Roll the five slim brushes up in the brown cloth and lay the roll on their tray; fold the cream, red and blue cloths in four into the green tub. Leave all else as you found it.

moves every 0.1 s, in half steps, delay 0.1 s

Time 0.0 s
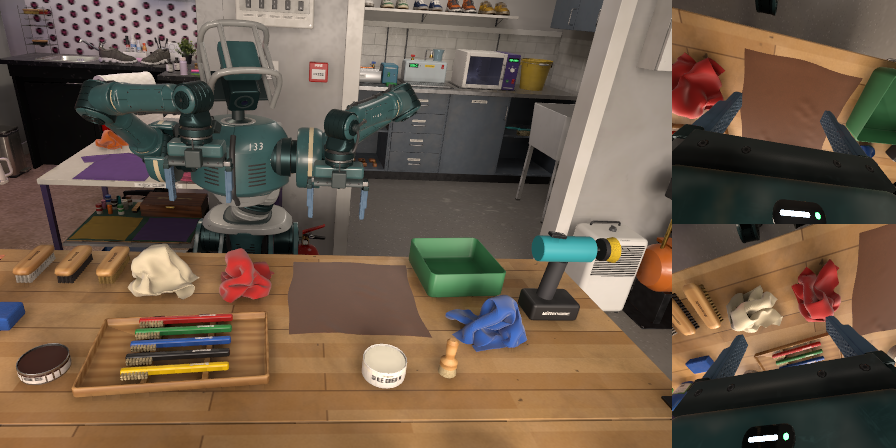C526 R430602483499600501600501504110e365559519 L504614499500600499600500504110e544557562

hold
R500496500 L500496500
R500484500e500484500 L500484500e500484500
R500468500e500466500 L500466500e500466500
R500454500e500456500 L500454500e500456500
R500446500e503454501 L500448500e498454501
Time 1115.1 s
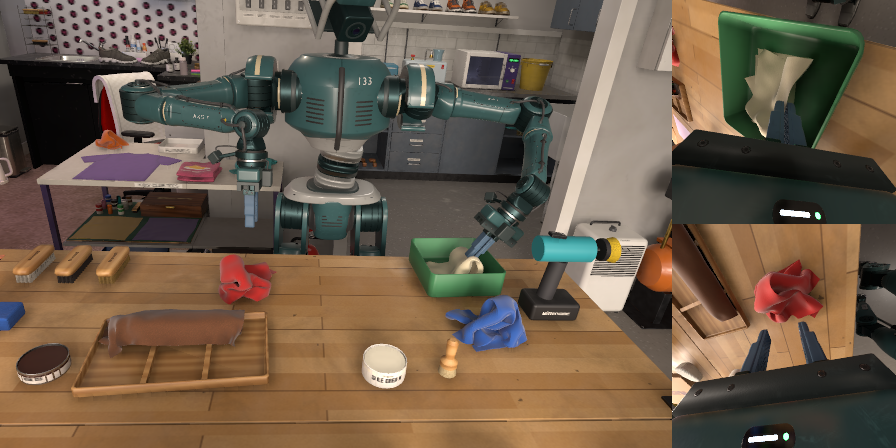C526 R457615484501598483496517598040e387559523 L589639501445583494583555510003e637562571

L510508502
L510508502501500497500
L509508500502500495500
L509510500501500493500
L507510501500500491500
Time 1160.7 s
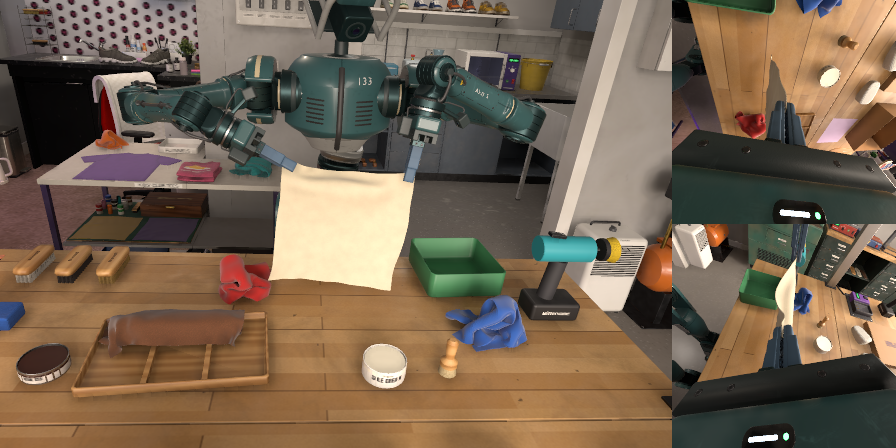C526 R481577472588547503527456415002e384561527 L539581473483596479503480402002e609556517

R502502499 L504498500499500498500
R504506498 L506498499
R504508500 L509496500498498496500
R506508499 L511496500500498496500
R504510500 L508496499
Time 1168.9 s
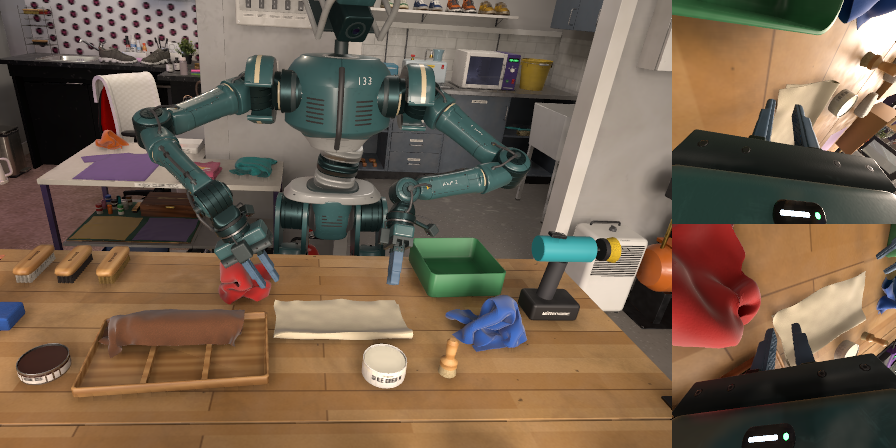C526 R471638462551586500586449509022e395572517 L538643473491582443507443418029e613589531

R491474508488484516504 L493476505510484498504e482490473
R491474510487482519500e495466498 L493474505512480497500
R492474508487480519500 L493474503512478497503
R492476508486480517500 L493476503511478500500
R493478510486478517504 L493480503511478500504
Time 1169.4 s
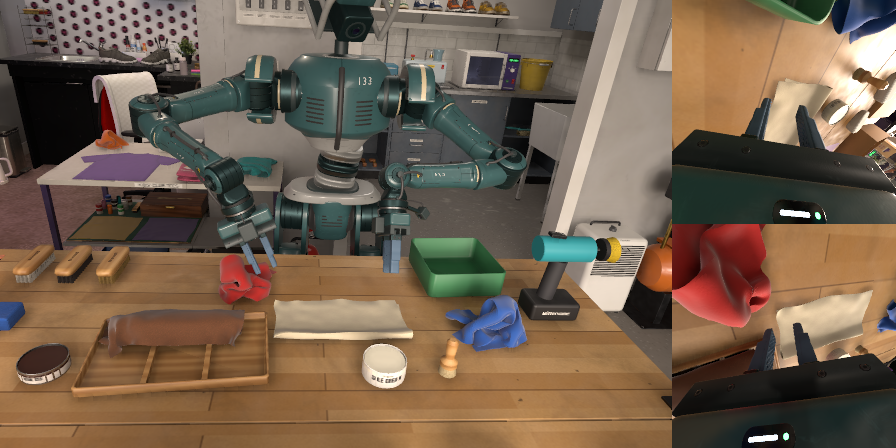C526 R468631464537593496589466529026e394565516 L536636474502587451521451415036e608587525

R491476510486480517500 L492482501511478500500
R490478511488480516500 L491484500511478500504
R488480512491480515500 L489486500508478499500
R489480514493480514500 L488490499508476499503
R488480516493478514500 L486492497509474500500
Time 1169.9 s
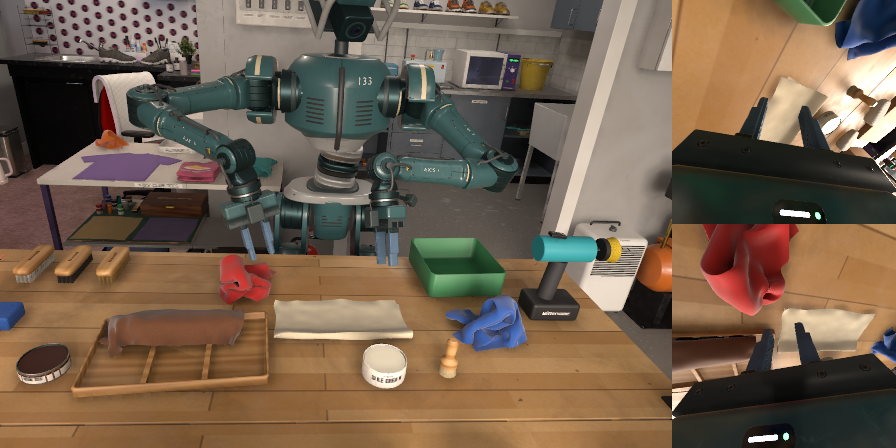C526 R466625467524597491585484549030e393560517 L534632475511591460539459417047e600587519

R486480517491474515504 L484492494508470503504
R487480519493474514500 L482492493508468503500
R485480520494474516504 L479492492508468503504
R485482520494474516500 L478492490508468503500e462490477
R485482520493474514500 L478492490508468503503e466474473
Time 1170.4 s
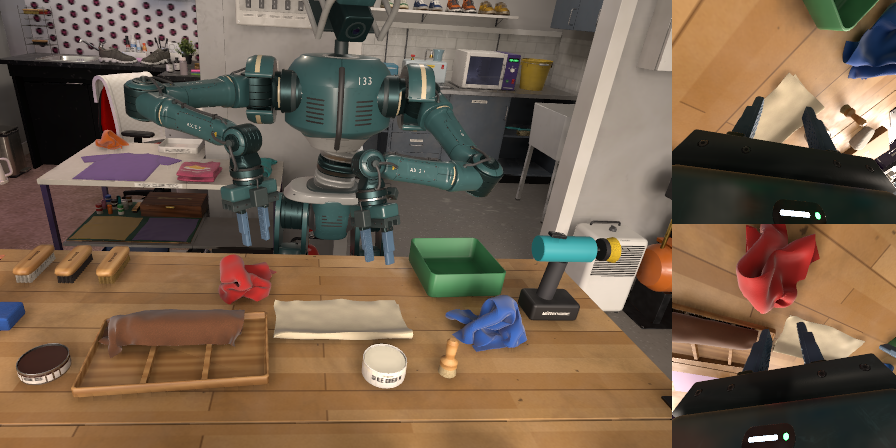C526 R462619472512599488572499569036e391556518 L529629473519594472562467429055e590589514

R485482520495474513500 L480494489505470502500e470474476
R487484519495476513503 L480494489505472502504e471476480
R488486516494478511500 L481494491506474504500e474472481
R489488516496482511500 L483496492506476504503e478474484
R490490513498484510500 L486496493503480503500e482480488
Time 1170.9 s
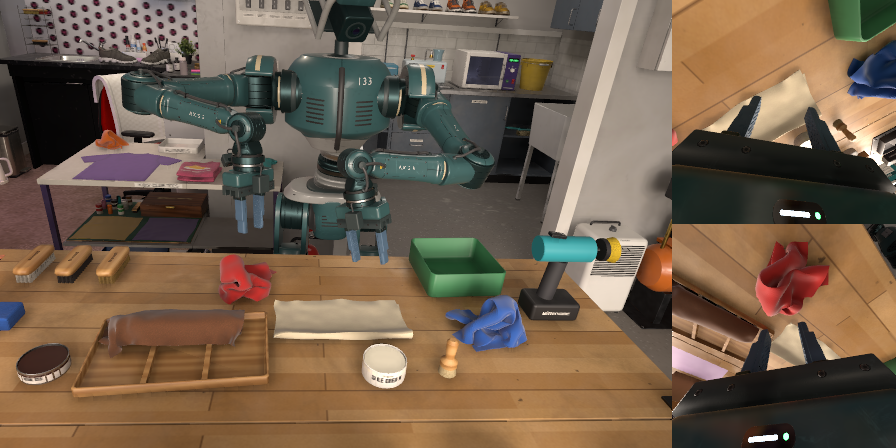C526 R458615477504599484554512584039e389553521 L523628470522596484580473447065e581582507

R493492510497488508500 L490496493503484501500e485486491
L494498496e491492495
R498498501500498500500
hold
hold
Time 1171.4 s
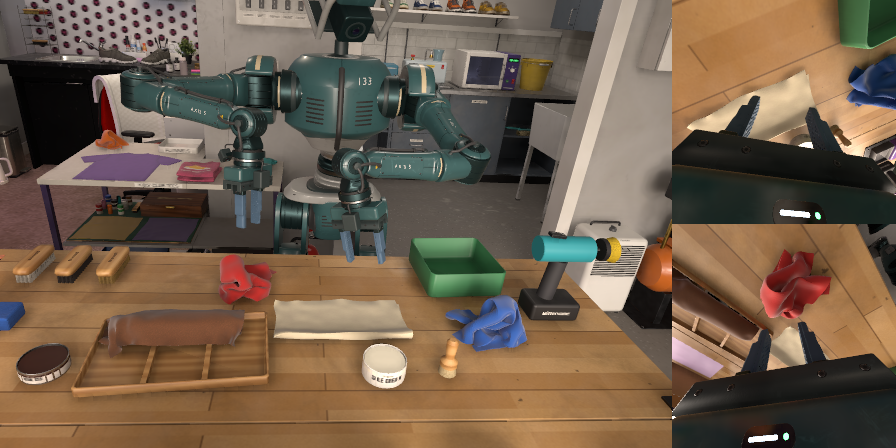C526 R456613479501598482547515587039e388552521 L521627469523597488585474455065e578579505

L495508493500492504503
L490514487498486510506
L485518480497482512500
L481518478495478513504
L478522475496474515500
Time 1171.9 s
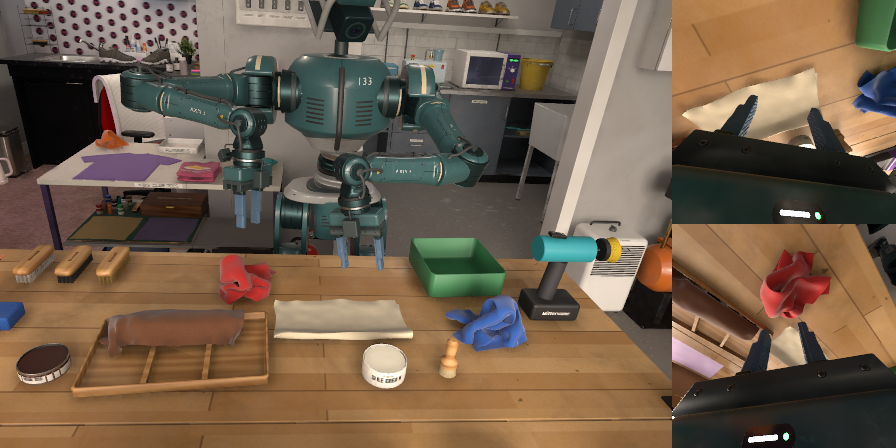C526 R456613479501598482547515587039e388552521 L519630466517598489592480465075e577581506

L477524473495474518503
L476524471495474518500
L477526473496474517503
L478526475496474515500
L481528478497476512503
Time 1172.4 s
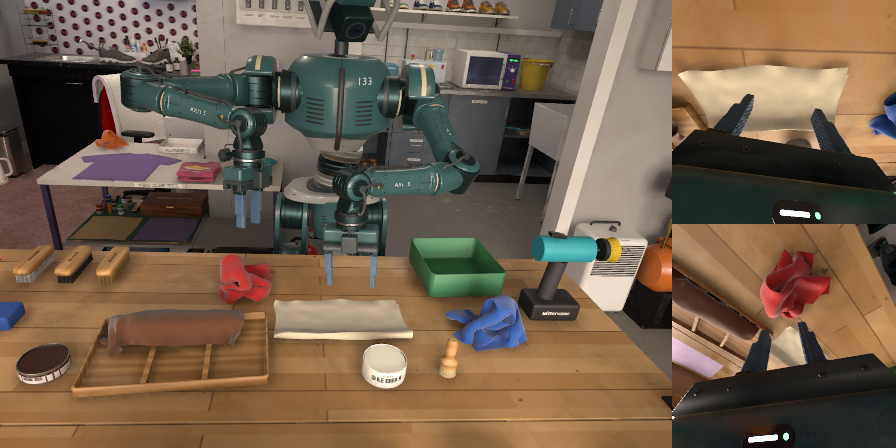C526 R456613479501598482547515587039e388552521 L513637458505599488599494490081e573585507

L485526480498482510500
L488526483498484505500
L491526489499488503500
L492526492501492502500
L497528493501492502500
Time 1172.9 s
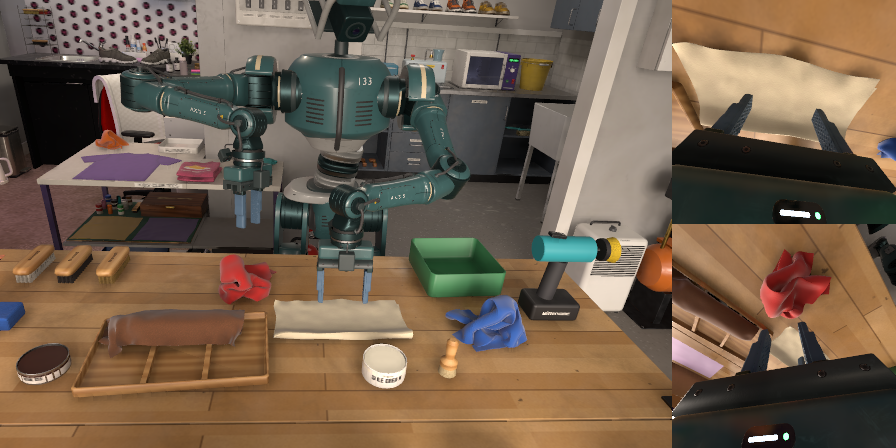C526 R456613479501598482547515587039e388552521 L509644454501599487600500506084e568589508

L498530495500494500500
L496526495500496500500
L497518497502496499500
L499510498
hold
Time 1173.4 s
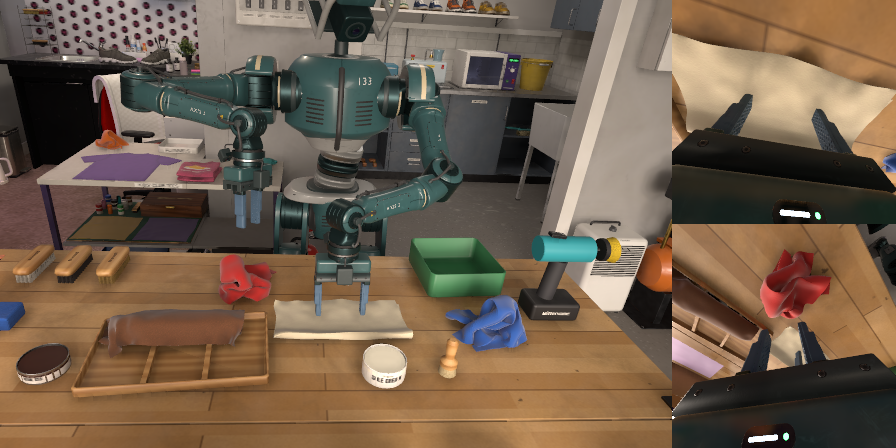C526 R456613479501598482547515587039e388552521 L508651453502599488599500511084e565591508

L500500500
hold
L500500500
L500502500
L500506500
L500508500
L500508500
